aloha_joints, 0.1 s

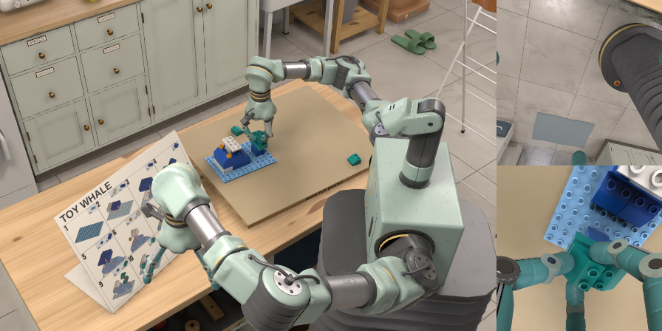R joints 60 76 -51 106 -138 128 -142, 399 -460 989, -4 3 -100, 56 -83 -5, 23, tips 0 -14 142, 21 7 145, -22 7 145. L joints 123 36 -102 86 -107 124 -84, 507 219 1199, 0 0 -100, 0 -100 0, 142, tips 0 82 147, 71 -41 147, -71 -41 147. Torso joints 388. Base. Camera 300 1015 2253, 7 -73 -68, -99 -10 1
[2.147, 0.633, -1.780, 1.504, -1.876, 2.163, -1.464, 1.00, 0.000, 0.082, 0.147, 0.071, -0.041, 0.147, -0.071, -0.041, 0.147, 1.052, 1.322, -0.888, 1.847, -2.402, 2.243, -2.481, 0.16, 0.000, -0.014, 0.142, 0.021, 0.007, 0.145, -0.022, 0.007, 0.145, 0.388, 0.000, 0.000, 0.000]

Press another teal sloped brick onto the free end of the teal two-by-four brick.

[2.147, 0.633, -1.780, 1.504, -1.876, 2.163, -1.464, 1.00, 0.000, 0.082, 0.147, 0.071, -0.041, 0.147, -0.071, -0.041, 0.147, 1.043, 1.320, -0.890, 1.833, -2.394, 2.234, -2.486, 0.06, 0.000, -0.013, 0.142, 0.008, 0.005, 0.140, -0.009, 0.005, 0.141, 0.388, 0.000, 0.000, 0.000]
